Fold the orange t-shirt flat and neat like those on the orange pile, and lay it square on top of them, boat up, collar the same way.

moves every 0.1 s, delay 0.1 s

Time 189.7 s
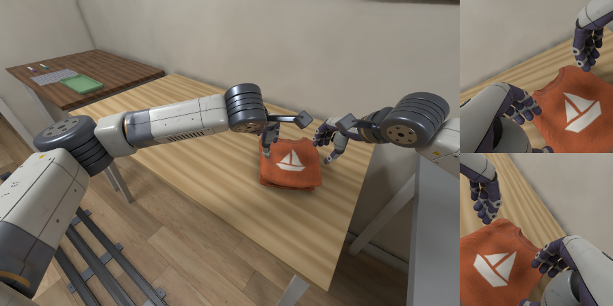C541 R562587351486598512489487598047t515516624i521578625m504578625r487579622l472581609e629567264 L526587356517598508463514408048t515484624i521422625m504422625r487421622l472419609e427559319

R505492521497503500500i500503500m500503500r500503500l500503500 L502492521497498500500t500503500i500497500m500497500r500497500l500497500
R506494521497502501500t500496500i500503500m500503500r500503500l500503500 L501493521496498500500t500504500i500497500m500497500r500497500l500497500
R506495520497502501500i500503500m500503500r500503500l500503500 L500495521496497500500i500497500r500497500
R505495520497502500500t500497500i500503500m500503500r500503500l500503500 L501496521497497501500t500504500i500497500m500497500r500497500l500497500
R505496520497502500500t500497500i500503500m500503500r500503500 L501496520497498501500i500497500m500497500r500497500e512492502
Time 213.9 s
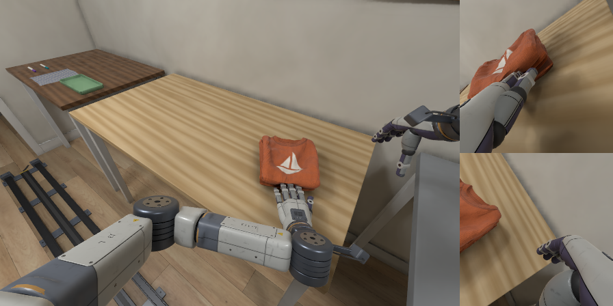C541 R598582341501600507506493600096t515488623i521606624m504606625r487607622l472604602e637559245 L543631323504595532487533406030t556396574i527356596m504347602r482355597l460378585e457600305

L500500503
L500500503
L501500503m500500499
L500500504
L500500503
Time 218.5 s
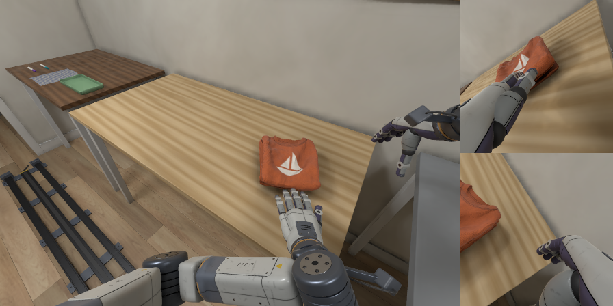C541 R598582341501600507506493600096t515488623i521606624m504606625r487607622l472604602e637559245 L540616307504596529487530405030t556396574i527356596m504347602r482355597l460378585e464620284

L504489521501501500500e498481524
L504490525502501500500e495479526
L504492527502501500500e492477527
L504494528501502499500e490475527
L505496527501501499500e490476524
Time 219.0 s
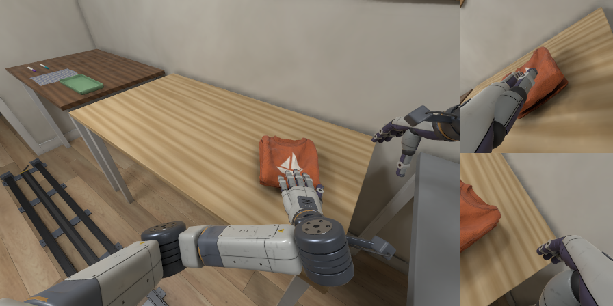C541 R598582341501600507506493600096t515488623i521606624m504606625r487607622l472604602e637559245 L542611321505595531484532406030t556396574i527356596m504347602r482355597l460378585e462608298

L504499526501501499500e492478520
L504500525502501500500e492480517
L504501526e493480515
L505501526501500499500e494479514
L505502526501501499500e494479514
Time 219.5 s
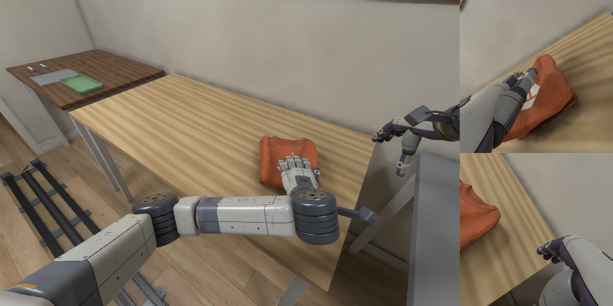C541 R598582341501600507506493600096t515488623i521606624m504606625r487607622l472604602e637559245 L545611335506594534484534407030t556396574i527356596m504347602r482355597l460378585e458596307

L504503526502501499500e494481512
L504503525e497488507
L504504524e499494503
L504505523502501500500e499497502
L503507522e499499501
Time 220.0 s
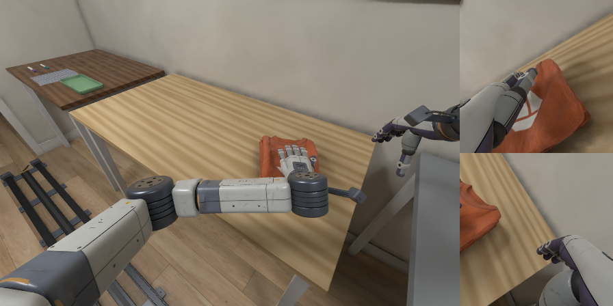C541 R598582341501600507506493600096t515488623i521606624m504606625r487607622l472604602e637559245 L547613348507593536483536408030t556396574i527356596m504347602r482355597l460378585e456590311

L502510520e500500500
L502513515
L502516510
L501516505
L500514502
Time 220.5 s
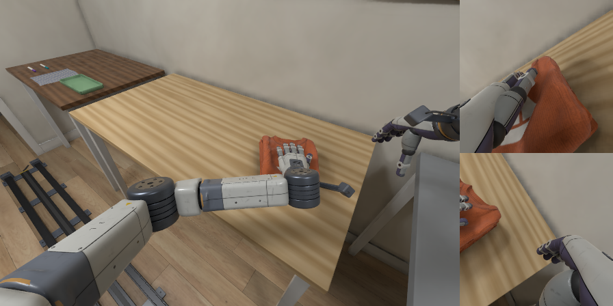C541 R598582341501600507506493600096t515488623i521606624m504606625r487607622l472604602e637559245 L548620356507593536482537409030t556396574i527356596m504347602r482355597l460378585e457592310

L500511501
L500508501
L500505500
hold
hold
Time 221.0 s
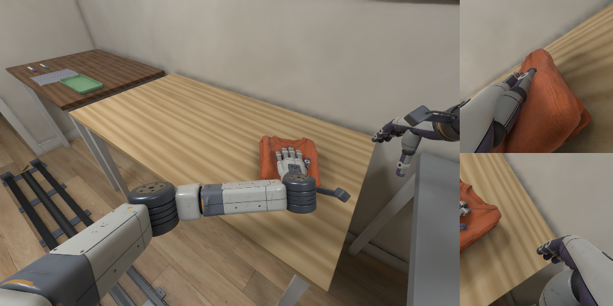C541 R598582341501600507506493600096t515488623i521606624m504606625r487607622l472604602e637559245 L548624356507593537482537409030t556396574i527356596m504347602r482355597l460377585e457594309

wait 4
L500500500498500500500
L500500499497500500500
L500501499497500500500
L500501499496500501500e501495502
L500501499496500501500e501492504
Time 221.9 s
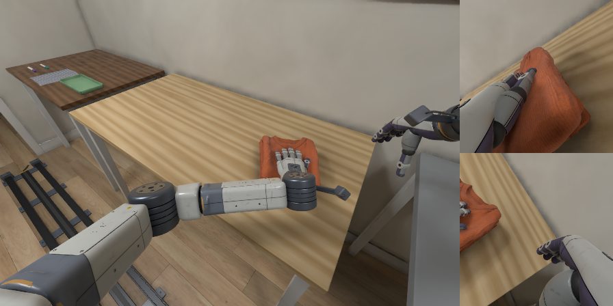C541 R598582341501600507506493600096t515488623i521606624m504606625r487607622l472604602e637559245 L548624356506594532482533407030t556396574i527356596m505346602r482355597l460377585e457593309

L500501499496500501500e501491505
L499502499496500501500m500501500e500492504
L499501499495500501500e501493503
L500501499495500500500i500501501
L500502499496500500500
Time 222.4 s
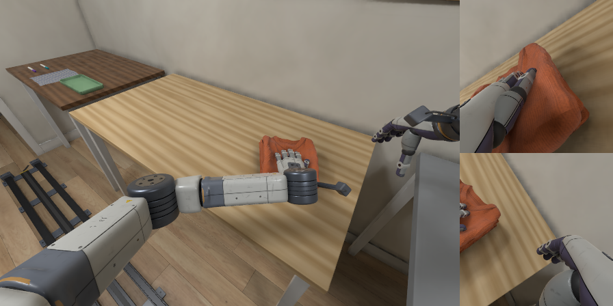C541 R598582341501600507506493600096t515488623i521606624m504606625r487607622l472604602e637559245 L548624355505596526482526405031t556396574i527356596m505346600r482355597l460377585e457589311

L500503499496499501500m499502503r500500501e501493503
hold
hold
Lm499502503l500500501
Li501501502
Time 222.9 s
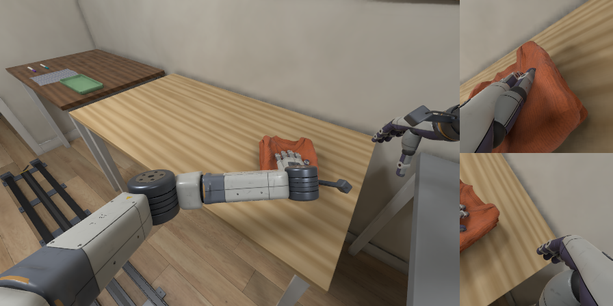C541 R598582341501600507506493600096t515488623i521606624m504606625r487607622l472604602e637559245 L548624354504597523483524404030t556396574i526356596m504346601r482355597l460377585e457587312

Lm500503503
hold
Ll500500499
Li501500500l500499499
Li500500499l500501500
